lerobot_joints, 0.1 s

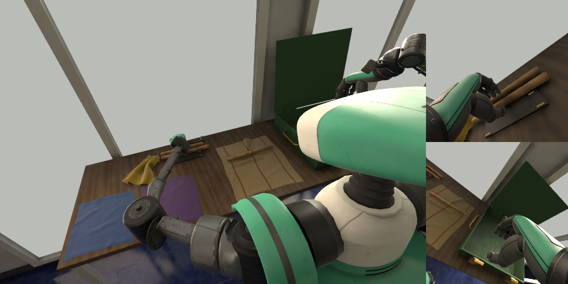R joints 125 82 -69 128 -85 99 -134, 378 -278 325, 0 0 -100, 100 0 0, 45, tips 15 17 124, 21 77 125, 4 77 125, -12 77 122, -28 80 110. L joints 76 54 -74 85 42 -42 46, 692 295 43, 29 0 -96, -96 0 -29, 31, tips 15 -24 125, 21 -70 125, 4 -70 125, -13 -71 122, -28 -73 109. Torso joints 224. Base. Camera -90 318 700, 75 -17 -63, -29 -95 -8
{"right_j1.pos": 124.7, "right_j2.pos": 81.9, "right_j3.pos": -69.1, "right_j4.pos": 128.2, "right_j5.pos": -85.0, "right_j6.pos": 98.7, "right_j7.pos": -133.9, "right_grip.pos": 47, "right_thumb_x.pos": 15.4, "right_thumb_y.pos": 17.0, "right_thumb_z.pos": 124.3, "right_index_x.pos": 21.4, "right_index_y.pos": 76.6, "right_index_z.pos": 125.1, "right_middle_x.pos": 3.7, "right_middle_y.pos": 77.0, "right_middle_z.pos": 125.5, "right_ring_x.pos": -12.4, "right_ring_y.pos": 76.9, "right_ring_z.pos": 121.9, "right_little_x.pos": -28.0, "right_little_y.pos": 79.5, "right_little_z.pos": 109.6, "left_j1.pos": 76.2, "left_j2.pos": 54.3, "left_j3.pos": -73.7, "left_j4.pos": 84.6, "left_j5.pos": 41.6, "left_j6.pos": -42.3, "left_j7.pos": 46.0, "left_grip.pos": 32, "left_thumb_x.pos": 15.4, "left_thumb_y.pos": -23.8, "left_thumb_z.pos": 124.7, "left_index_x.pos": 21.2, "left_index_y.pos": -70.0, "left_index_z.pos": 125.3, "left_middle_x.pos": 3.7, "left_middle_y.pos": -69.5, "left_middle_z.pos": 125.3, "left_ring_x.pos": -12.9, "left_ring_y.pos": -70.6, "left_ring_z.pos": 121.5, "left_little_x.pos": -28.0, "left_little_y.pos": -72.7, "left_little_z.pos": 109.1, "t1.pos": 223.9, "forward.pos": 0.0, "left.pos": 0.0, "turn_left.pos": 0.0}

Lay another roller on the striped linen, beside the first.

{"right_j1.pos": 124.7, "right_j2.pos": 82.0, "right_j3.pos": -69.1, "right_j4.pos": 128.2, "right_j5.pos": -85.0, "right_j6.pos": 98.7, "right_j7.pos": -133.9, "right_grip.pos": 47, "right_thumb_x.pos": 15.4, "right_thumb_y.pos": 17.1, "right_thumb_z.pos": 124.3, "right_index_x.pos": 21.4, "right_index_y.pos": 76.7, "right_index_z.pos": 125.1, "right_middle_x.pos": 3.8, "right_middle_y.pos": 76.4, "right_middle_z.pos": 125.5, "right_ring_x.pos": -12.3, "right_ring_y.pos": 76.8, "right_ring_z.pos": 121.8, "right_little_x.pos": -27.9, "right_little_y.pos": 79.7, "right_little_z.pos": 109.6, "left_j1.pos": 76.1, "left_j2.pos": 52.4, "left_j3.pos": -74.2, "left_j4.pos": 81.6, "left_j5.pos": 43.6, "left_j6.pos": -42.4, "left_j7.pos": 43.9, "left_grip.pos": 32, "left_thumb_x.pos": 15.2, "left_thumb_y.pos": -23.1, "left_thumb_z.pos": 124.8, "left_index_x.pos": 21.2, "left_index_y.pos": -69.6, "left_index_z.pos": 125.8, "left_middle_x.pos": 3.7, "left_middle_y.pos": -69.8, "left_middle_z.pos": 125.8, "left_ring_x.pos": -12.9, "left_ring_y.pos": -70.7, "left_ring_z.pos": 121.5, "left_little_x.pos": -28.0, "left_little_y.pos": -72.8, "left_little_z.pos": 109.1, "t1.pos": 223.9, "forward.pos": 0.0, "left.pos": 0.1, "turn_left.pos": 0.0}
